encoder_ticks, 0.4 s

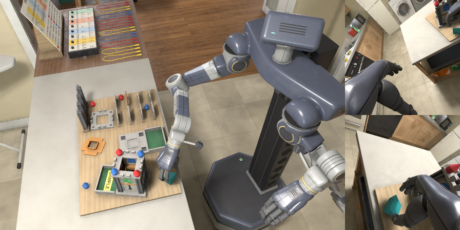R joints 15 62 -75 89 41 -72 35, 514 52 85, 0 0 -100, 84 55 0, 58, tips 15 11 124, 24 83 125, 6 84 125, -10 40 66, -21 39 60. L joints -77 -66 147 121 90 -113 5, 275 411 279, 0 0 -100, -100 0 0, 96, tips 15 12 123, 21 -106 124, 4 -106 125, -13 -107 122, -28 -104 102. Torso joints 544. Base. Camera 712 653 1219, -22 -60 -77, -92 38 -3
2223,2752,1192,3062,2510,1234,2442,58,15,11,124,24,83,125,6,84,125,-10,40,66,-21,39,60,1168,1292,3716,3426,3074,765,2106,96,15,12,123,21,-106,124,4,-106,125,-13,-107,122,-28,-104,102,544,0,0,2048

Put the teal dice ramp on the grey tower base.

2233,2716,1156,3041,2477,1283,2442,58,15,10,124,24,83,125,6,84,125,-10,40,65,-21,39,60,1168,1290,3717,3426,3075,765,2107,96,15,12,123,21,-106,124,4,-106,125,-13,-107,122,-28,-104,102,544,0,0,2048
